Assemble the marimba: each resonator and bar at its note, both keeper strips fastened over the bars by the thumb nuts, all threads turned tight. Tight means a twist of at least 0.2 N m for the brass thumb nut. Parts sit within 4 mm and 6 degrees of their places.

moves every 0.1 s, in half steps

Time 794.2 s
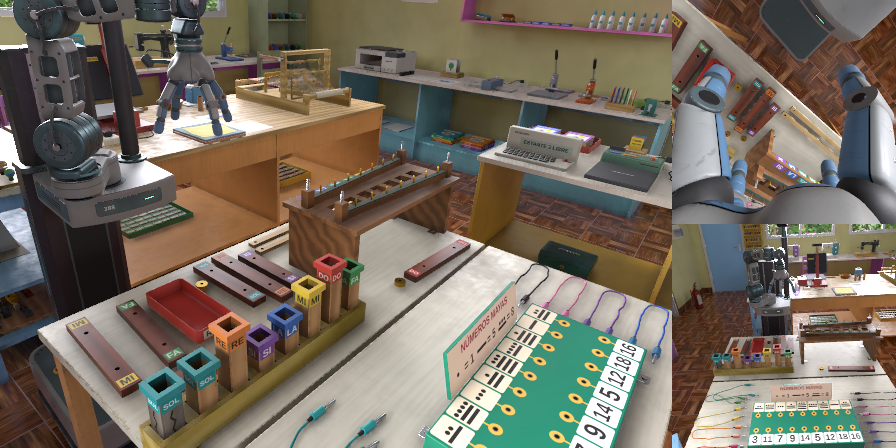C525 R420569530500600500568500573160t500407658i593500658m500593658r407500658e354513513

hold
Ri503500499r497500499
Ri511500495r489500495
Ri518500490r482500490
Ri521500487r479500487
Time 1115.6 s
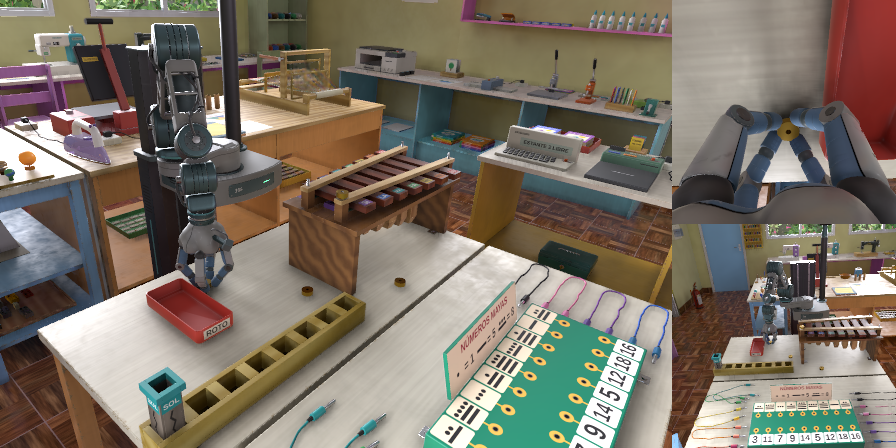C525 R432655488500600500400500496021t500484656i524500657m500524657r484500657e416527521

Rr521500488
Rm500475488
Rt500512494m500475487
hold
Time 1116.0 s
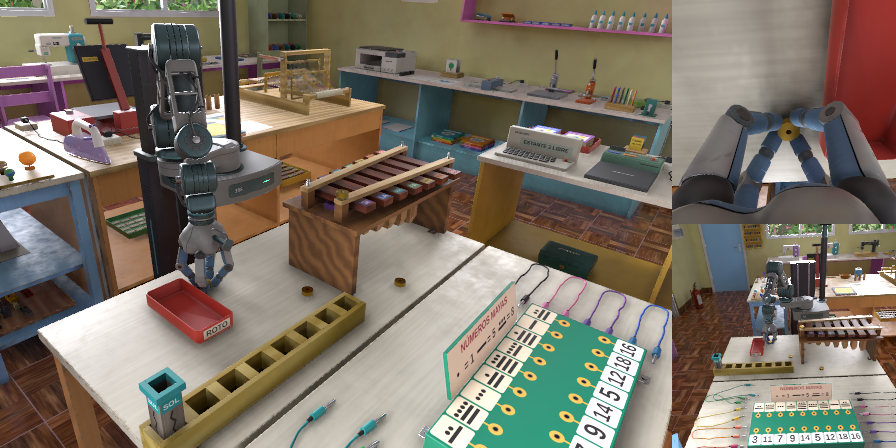C525 R432655488500600500400500496021t500484656i524500657m500524657r484500656e416527521

R502496501
R505472503500498500500
R513444506500494500500
R530422512500488500500
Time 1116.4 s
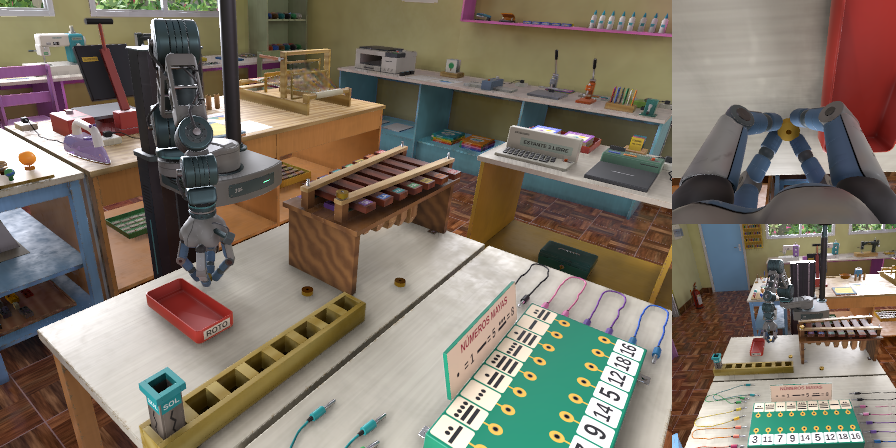C525 R433649488500600500400500494021t500484656i524500657m500524657r484500656e415524525

R547412520502482501500i475501487m500474486r520501488
R558408524502478501500i475501487r520501488
R564410526500476500500i475501487r520501488
R566414527500474500500i475501487m500475487r520502488
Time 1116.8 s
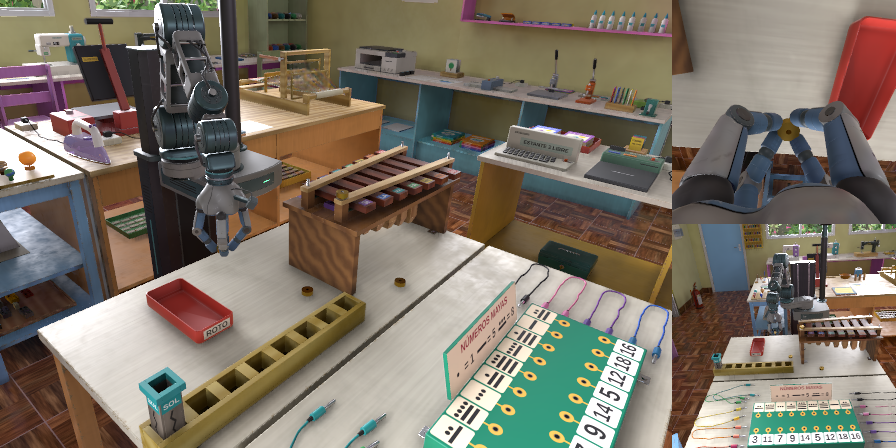C525 R444630493500600499402500480021t500484656i523500657m500524657r484500656e414517538

R567414528502474501500i475501487r520502488e494490539
R566414527502474501500i475502487m500474486r520502488
R564414526502474501500i475502487r520502488
R568414526500474500500i475502487r520502488
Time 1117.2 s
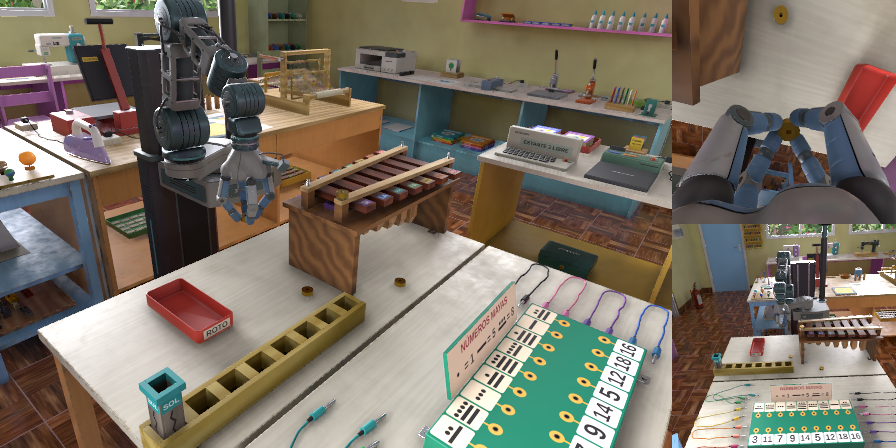C525 R458612499500600500408500462021t500484656i523500657m500524657r484500656e413515546

R570416527500474500500i475502487r520502488
R567416528503474499500i475502486r520502488
R571420530502472501500i475502486r520502488
R579438533500470500500i475502486r520502488
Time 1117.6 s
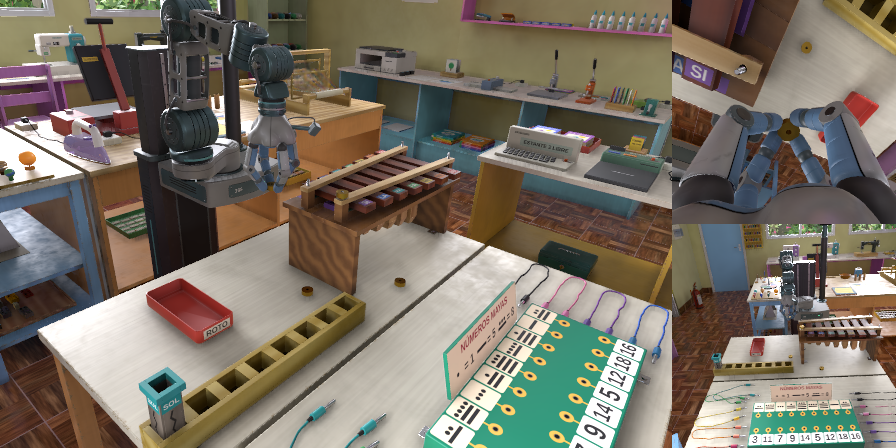C525 R472594505500600500417500445021t500484656i523500657m500524657r484500656e417514549

R586458535500466500500t500511495i475502487r520503488
R583478533502468501500i475502487r520503488
R570490527502474501500i475503486m501474486r520503488
R540498518500484500500i475503486m501474486r520503488
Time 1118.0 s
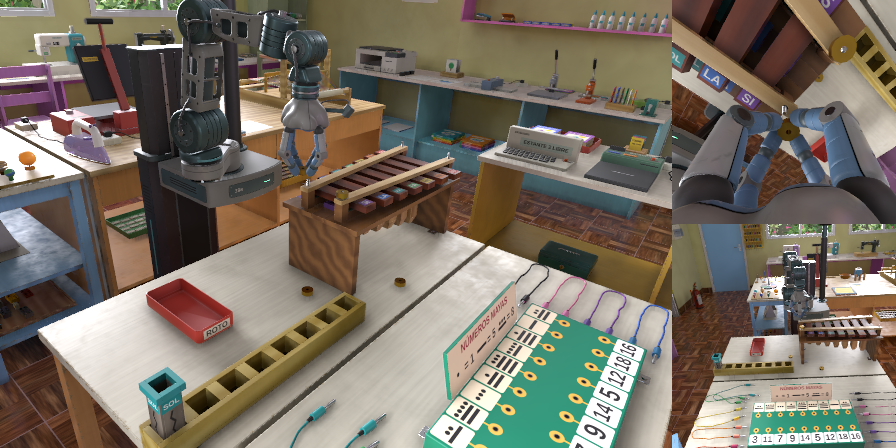C525 R489588512499600500431500428021t500484656i523500657m500524657r484500656e427515547

Ri475503486m501474486r520503488
R500500500i475503486m501474486r520503488
R499500497501500498500i475503486m501474486r520503488
Ri475503486m501474486r520503488
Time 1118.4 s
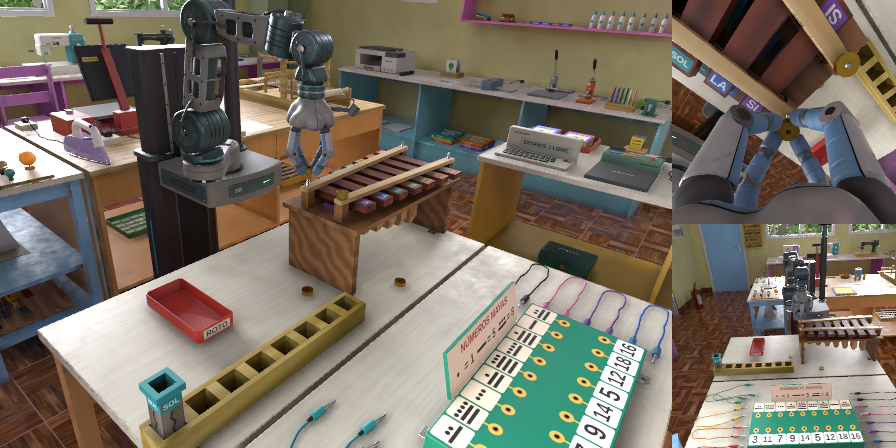C525 R490588512500600500433500426021t500484656i523500657m500524657r484500656e428515547

R500500500i475503486m501474486r520503488
Ri475503486m501474486r520503488
R500504500i475503486m501474486r520504488
R498510499i475503486m501474486r520504488
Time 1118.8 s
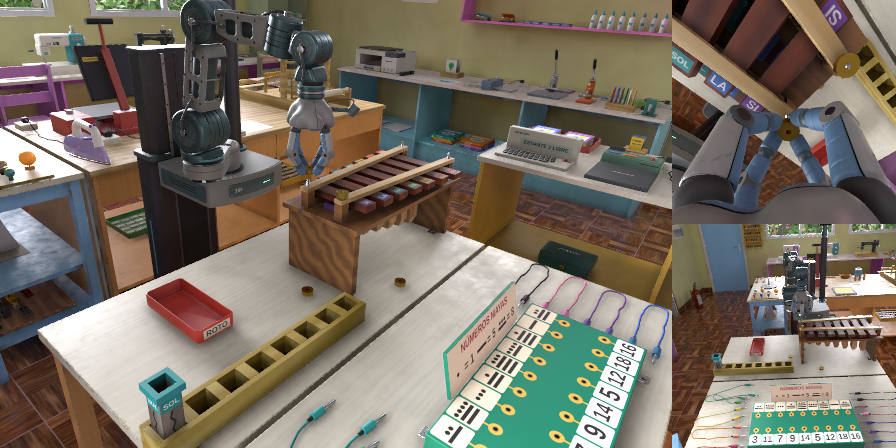C525 R491589512500600500433500426021t500484656i523500657m500524657r484500656e428515547

R497516501i475503486m501474486r520504488
R499520502i475503486m501474486r520504488
R500516500i475503487m501474486r520504489
Ri475504487m501474486r520504489
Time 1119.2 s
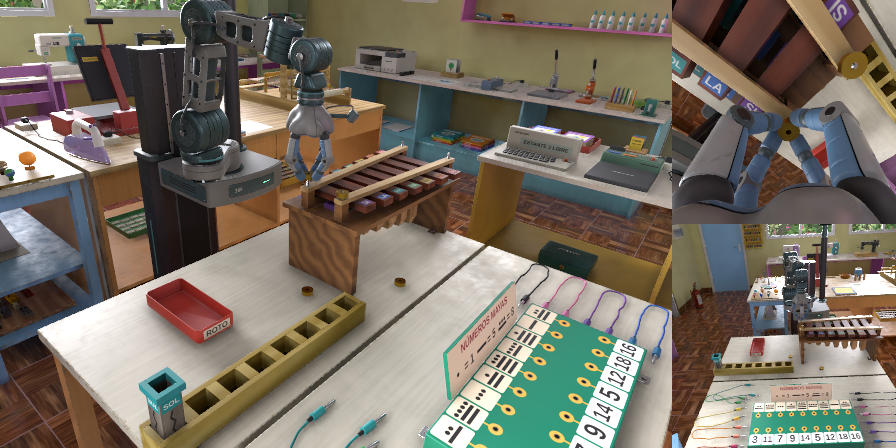C525 R490592512500600500433500426021t500484656i523500657m500524657r484500656e428515547

Ri475504486m501474486r520504488
Ri475504486m501474486r520504488
Ri475504486m501474486r520504488
R500500500500504500500i475504486m501474486r520504488
R500504500500516500500t500510495i474504486m501474486r520504488
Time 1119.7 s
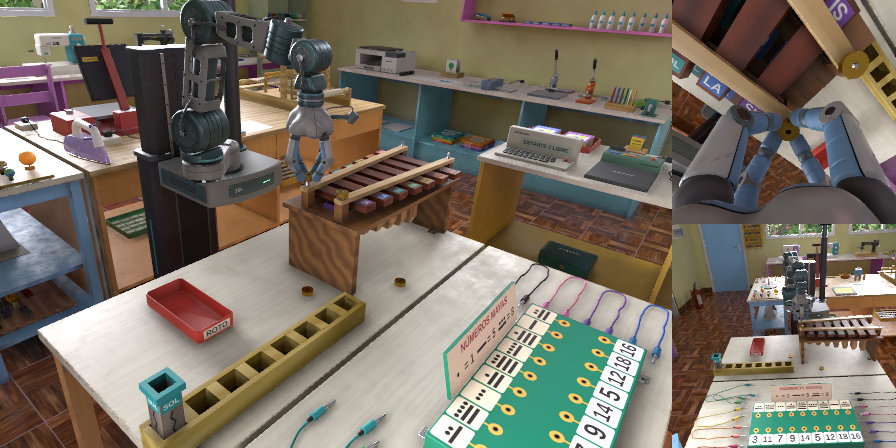C525 R490592512500600500433500426021t500484656i523500657m500524657r484500656e428515547

R502508501500532500500i474504486m501474486r520504488
R503510499500538500500i474504486m501474486r520504488
R503508499500540500500i474504486m501474486r520504488
R503506499500540500500i474504486m501474486r520504488
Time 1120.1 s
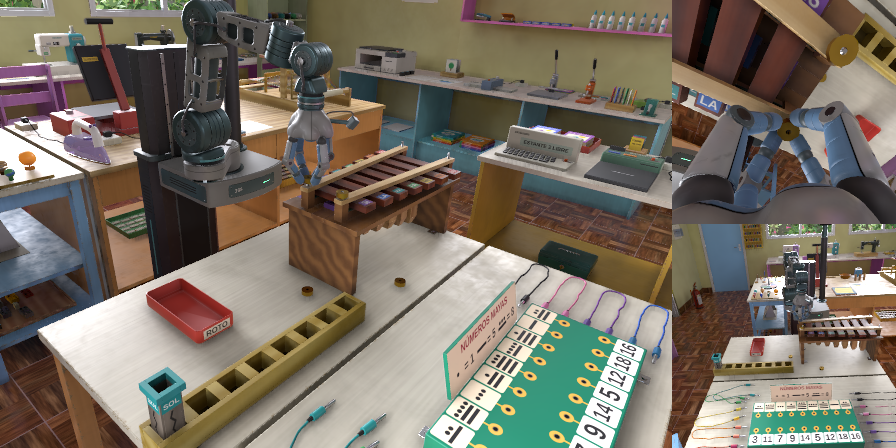C525 R491594512500600500416500445021t500484656i523500657m500524657r484500656e429515547

R503502499500540500500i474504486m501474486r520504488
R503500499500540500500i474504486m501474486r520504488e498502496
R503498499500540500500i474504486m501474486r520504488
R501498498500540500500i474504486m501474486r520504489
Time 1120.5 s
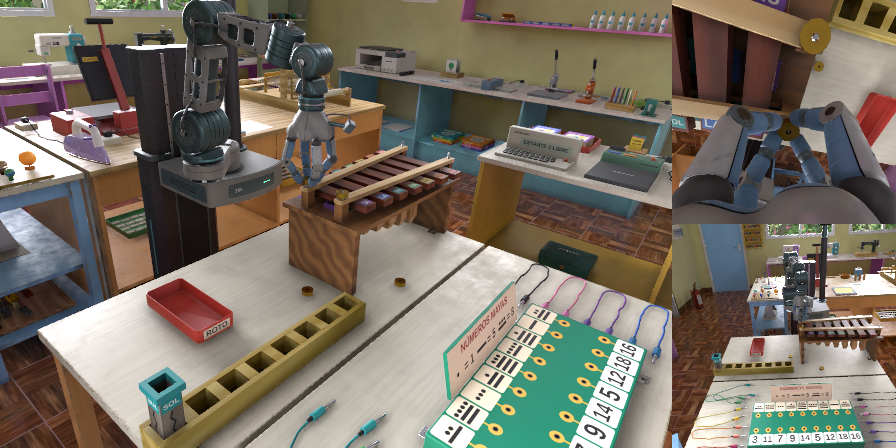C525 R491594512500600500404500472021t500484656i523500657m500524657r484500656e429515546

R502500501500536500500i474504486m501474486r520504489
R500500500500522500500i474504486m501474486r520505489
R500500500i474504486m501474486r520505489
Ri474504486m501474486r520505489
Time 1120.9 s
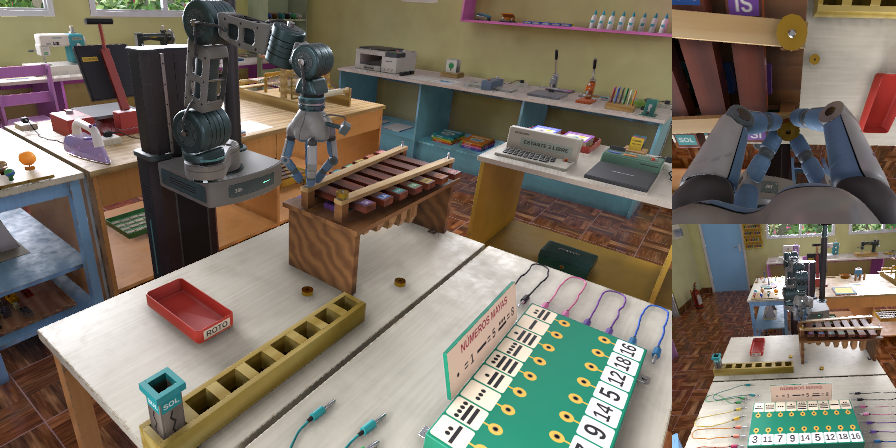C525 R491594512500600500401500490021t500484656i523500657m500524657r484500657e430515547

R500500500500500500500i474504486m501474486r520505489
Ri474504486m501474486r520505489
Rt500505498i486502494m500486494r510503495
R498500499t500501500i501500500m500501500r500500499
R497500498500498500500t500498500i502500500m500502500r498500500
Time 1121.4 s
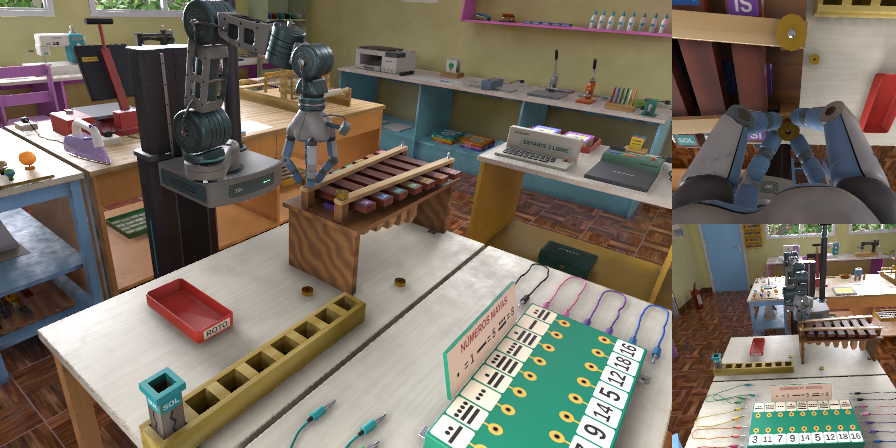C525 R491595512500600500401500489024t500483657i525500658m500526658r482500657e429515547

R493500496500494500500t500496500i504500500m500504500r496500500
R492498495500468500500t500492500i505500500m500505500r492500500
R495500497500430500500t500491500m500503500r491500500
R499500497500404500500t500493500i499500500m500499500r492500500
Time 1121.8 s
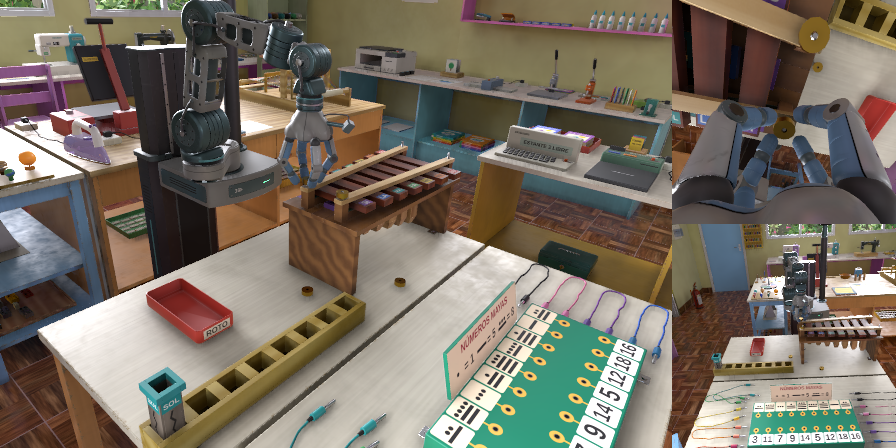C525 R490595511500600500410500457037t500473657i529500658m500530658r474500657e429515546

R502500501500394500500t500497500r497500500
R500500500500392500500t500501500
R500500500500394500500i499500500r501500500
R500500500500394500500
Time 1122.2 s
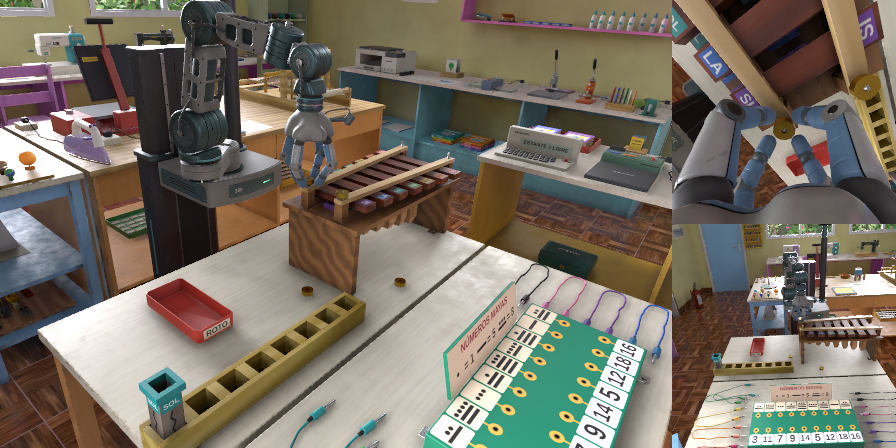C525 R490595511500600500466500406035t500473657i527500657m500528658r472500657e429515546

R500500500500392500500
R500500500500392500500
R500500500500394500500
R500500500500394500500
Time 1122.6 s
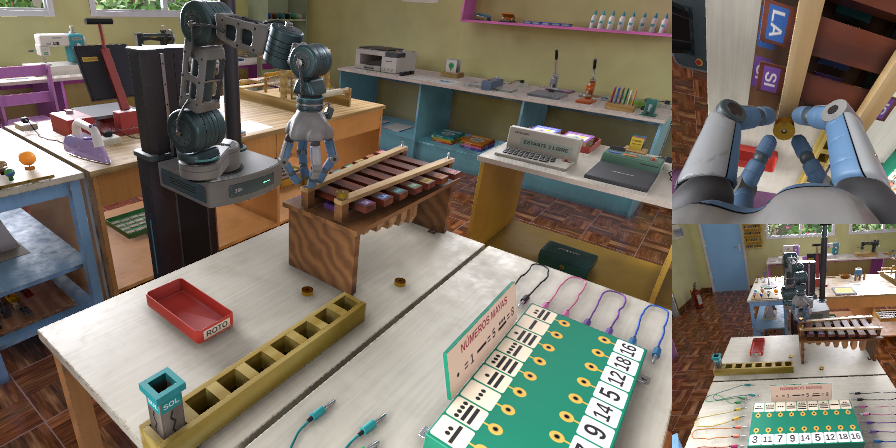C525 R490595511500600500542500409035t500473657i527500657m500528658r472500657e428515545

R500500500500394500500
R500500500500392500500e495506492
R500500500500392500500
R498500499500394500500
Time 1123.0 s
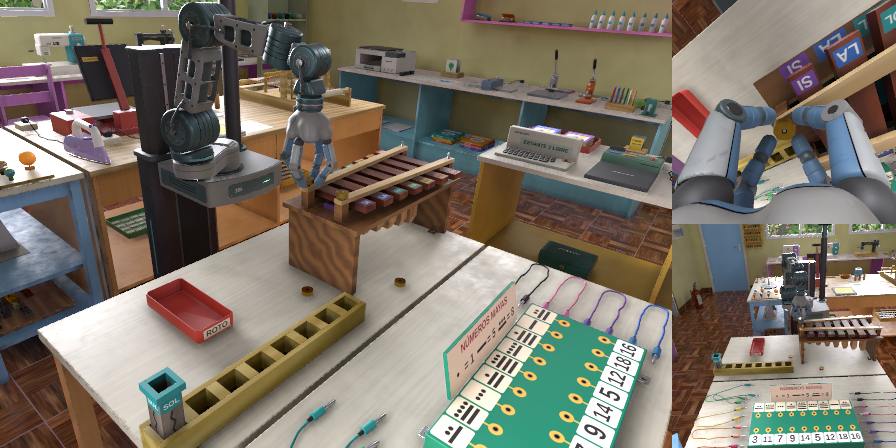C525 R490595511500600500594500465035t500473657i527500657m500528658r472500657e427516544

R503500499500394500500
R502500501500394500500
R500500500500392500500
R500500500500392500500
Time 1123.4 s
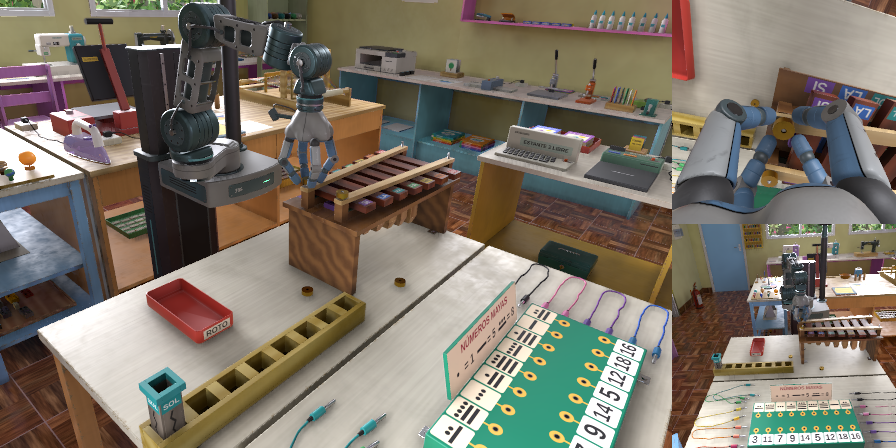C525 R490595511500600500591500541035t500473657i527500657m500528658r472500657e427517544

R500500500500394500500
R499500502500394500500
R499500502500392500500
R500500500498392499500
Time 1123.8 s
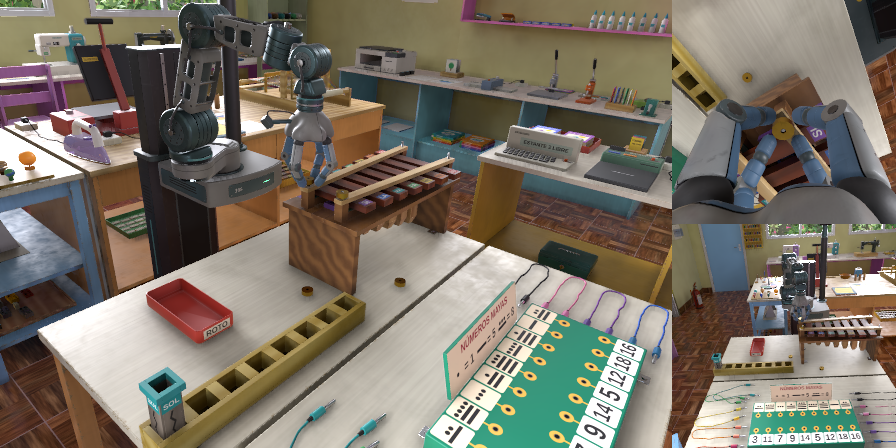C525 R490595511500600500536500593035t500473657i527500657m500528658r472500657e427517544

R501498498498394499500
R500498500500394500500
R500500500500394500500
R500500500500392500500
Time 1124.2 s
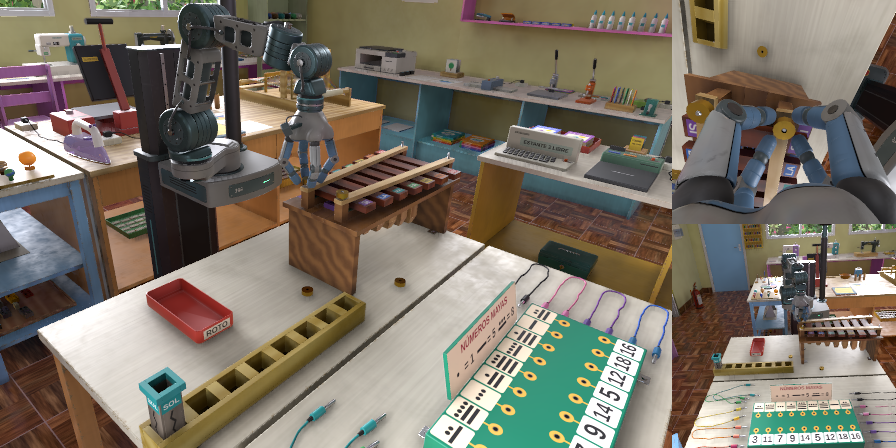C525 R490595511500600500461500592035t500473657i527500657m500528658r472500657e427517544

R500500500500392500500
R500500500500416500500e498508496
R500500500500458500500
hold
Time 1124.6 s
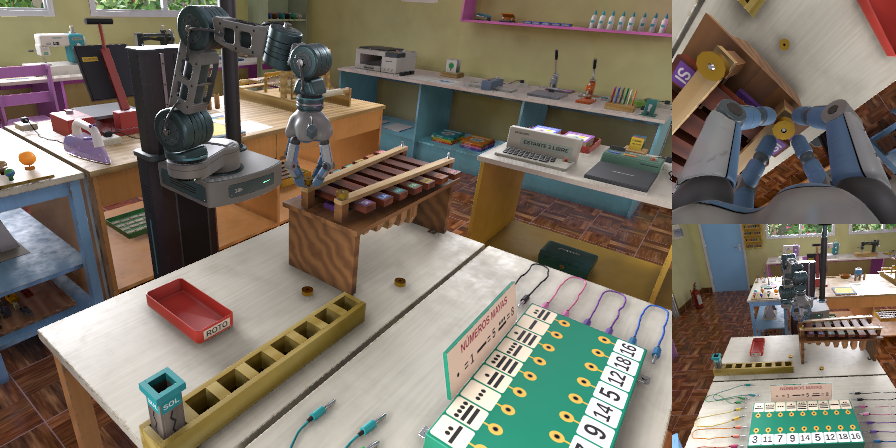C525 R490594511500600500422500563035t500473657i527500657m500527658r472500657e427518544

hold
hold
R500500500498506499500t500504500i495500500m500495500r504500500
R500500500500516500500
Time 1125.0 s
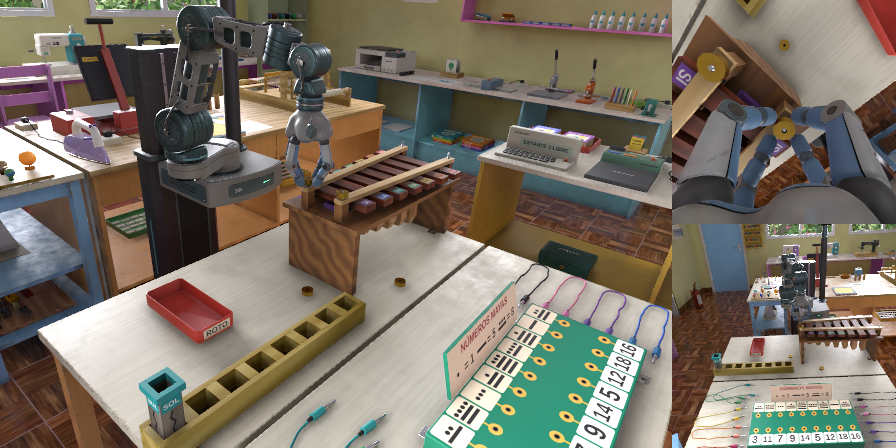C525 R490595511500600500425500566031t500475657i525500657m500525658r474500657e427518544

R500500500500550500500t500504500i495500500m500495500r504500500
R500500500500586500500t500504500i495500500m500495500r504500500
R500500500500604500500t500504500i495500500m500495500r504500500
R500500500500608500500t500499501i499500500m500499500r504500501
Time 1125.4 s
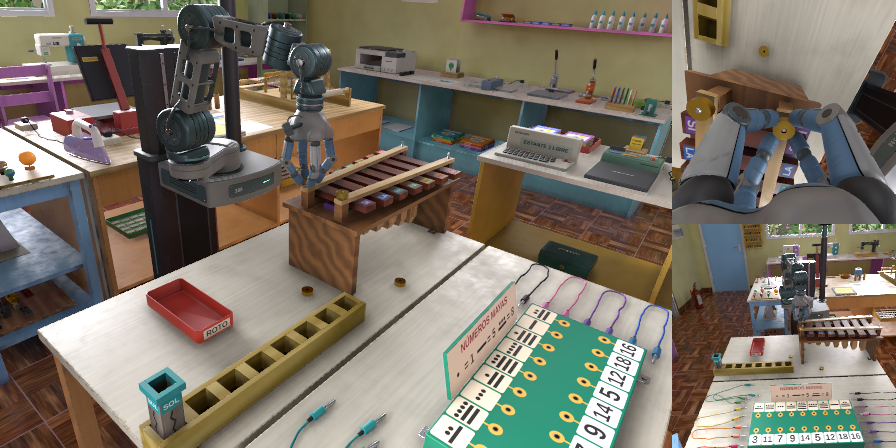C525 R490595511500600500476500597024t500479658i522500658m500522658r478500658e427517544

R500500500500608500500t500501500i497500499m500497499r501500500
R500500500500608500500t500506497i489500495m500489495r508500496
R500500500500608500500t500512494i481500490m500481490r516500491
R500500500500608500500t500514493i477500488m500477488r521500489
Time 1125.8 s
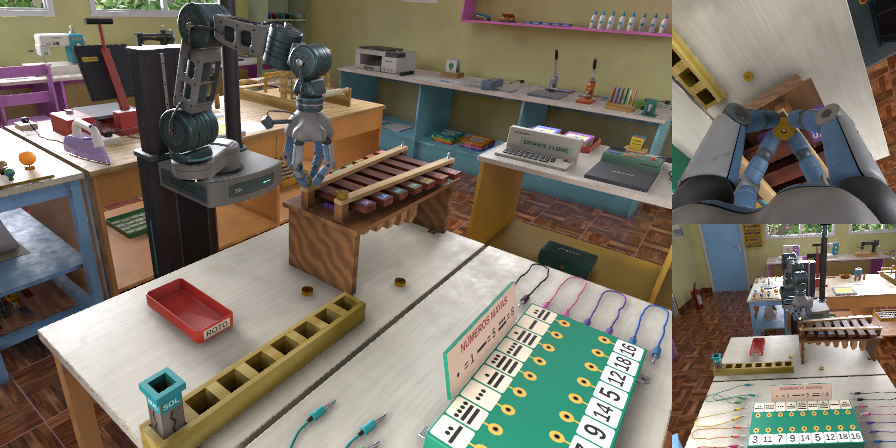C525 R490595511500600500551500586021t500480657i520500657m500520658r479500657e427517544

R500500500500608500500i478500488m500478488r520500489
R500498500500608500500e499502497
R500498500500608500500
R500498500500608500500
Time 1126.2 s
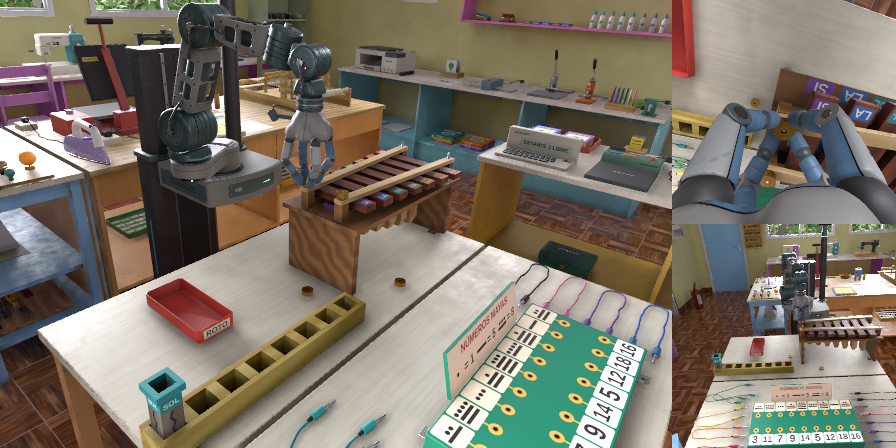C525 R490595511500600500597500525021t500480657i520500657m500520657r480500657e427517544

R500498500500608500500
R500498500501608498500
R500498500501608498500
R500498500500608500500
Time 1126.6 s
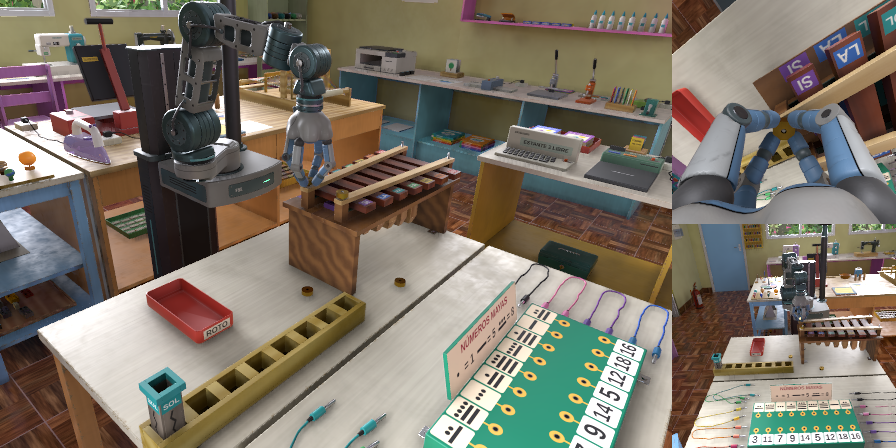C525 R490595511500600500586500449021t500480657i520500657m500520657r480500657e427516545

R500498500500608500500
R500498500500610500500
R500498500500610500500
R500498500500608500500e498502499
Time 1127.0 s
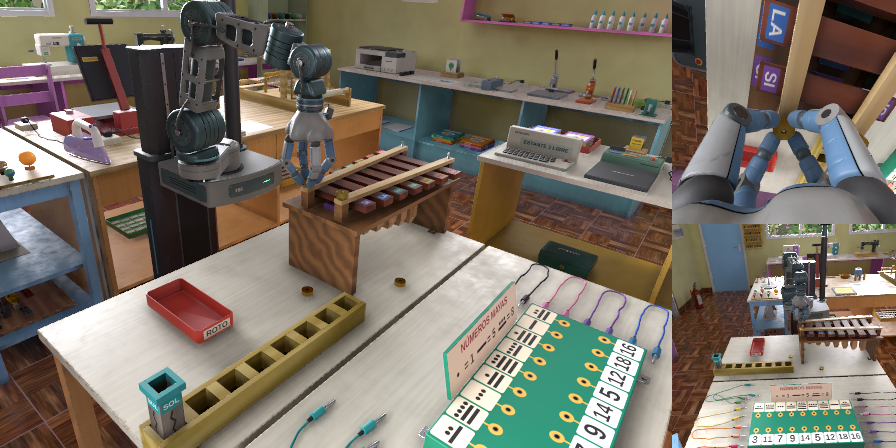C525 R490595511500600500524500403021t500480657i520500657m500520657r480500657e428515545

R500498500500608500500
R500498500500608500500
R500498500500608500500
R500498500500608500500
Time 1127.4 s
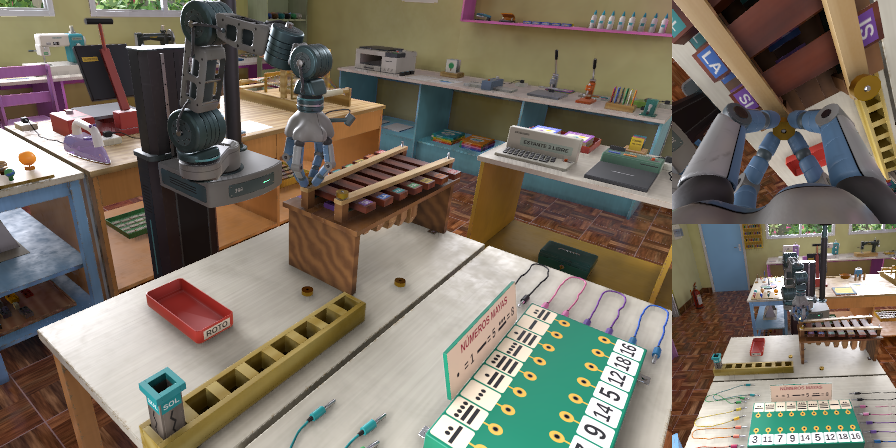C525 R490595511500600500448500414021t500480657i520500657m500520657r480500657e428515545

R500498500500608500500
R500498500500608500500
R499498502498608499500
R499498502498608499500
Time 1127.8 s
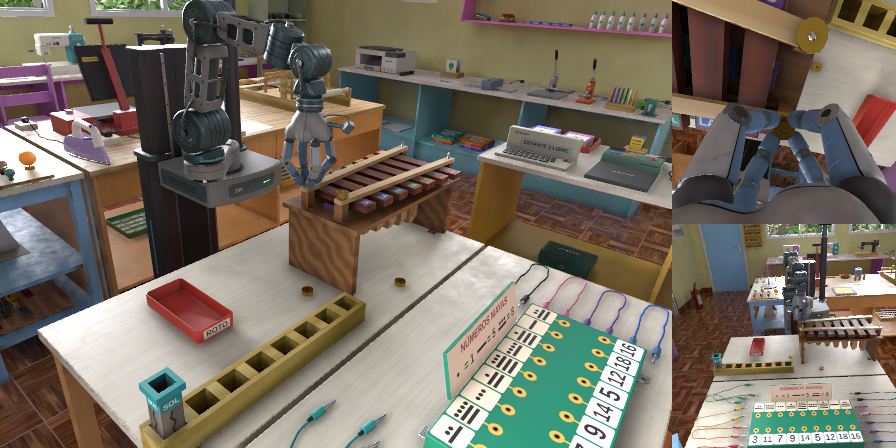C525 R490595511500600500403500476021t500480657i520500657m500520657r480500657e429515547

R500496500500608500500e500500500
R500498500500600500500
R500498500500564500500
R502496501500526500500
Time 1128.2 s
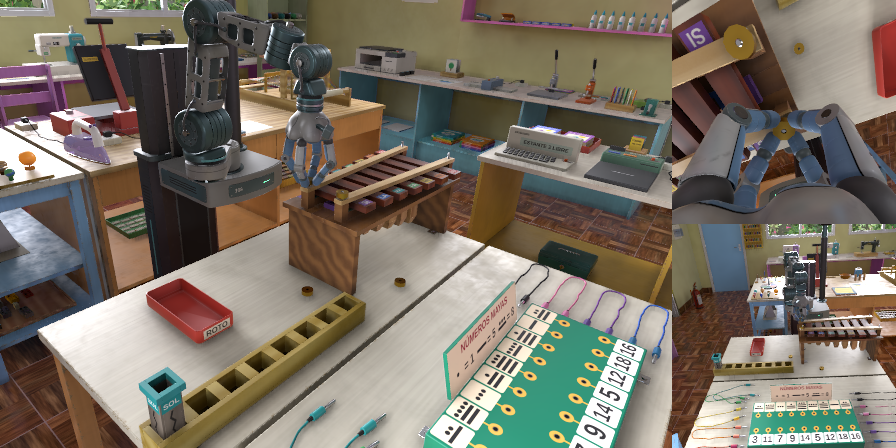C525 R490595511500600500406500533021t500480657i520500657m500520657r480500657e429515547

Rt500511495i482500491m500482491r516500491
Rt500508496i485500492m500485492r513500493
hold
R500498500500496500500t500504498i492500497m500492497r507500497
R500498500500492500500t500501500i499500500m500499500r501500500
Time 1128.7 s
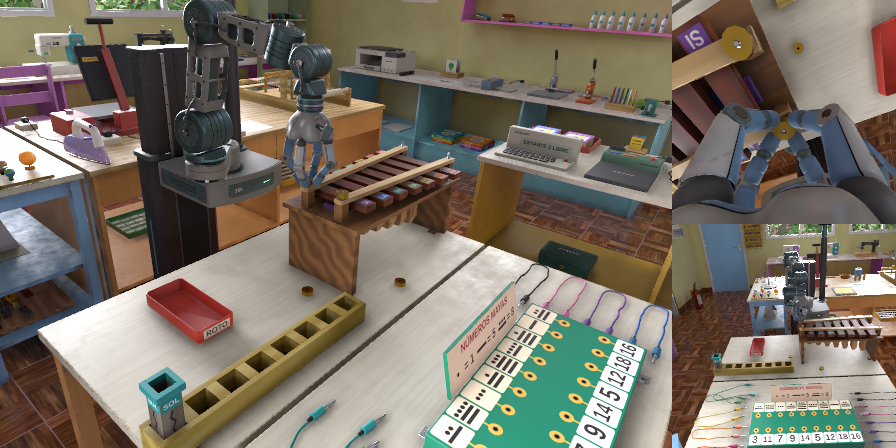C525 R490595511500600500405500533022t500480657i520500657m500520658r479500657e429515547

R500498500500468500500t500498500i502500500m500502500r498500500
R500500500500426500500t500496500i504500500m500504500r496500500
R499500502500396500500t500496499i504500499m500504499r496500499
R499500502500386500500t500497500
